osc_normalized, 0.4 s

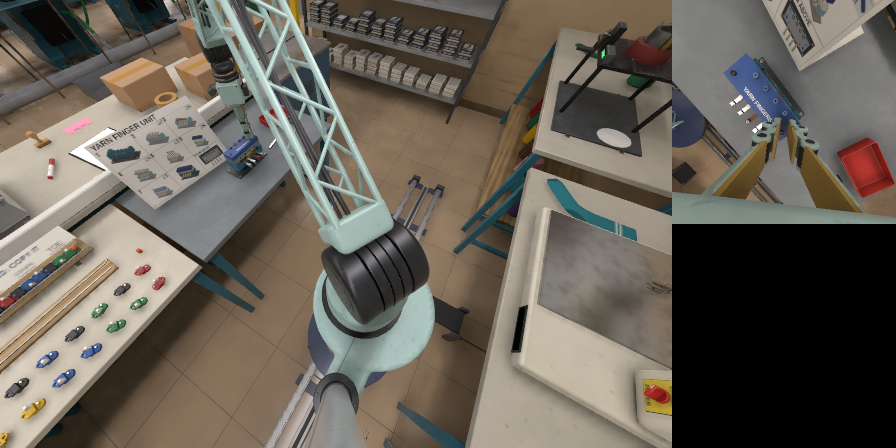R 825 -419 963, -1 0 -100, 70 -71 -1, 14. Base. Camera 14 152 1653, 26 -44 -86, -86 -51 0

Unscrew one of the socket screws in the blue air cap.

[-0.126, -0.121, -0.004, 0.000, 0.000, 0.000, 0.85, -0.001, 0.001, 0.001]
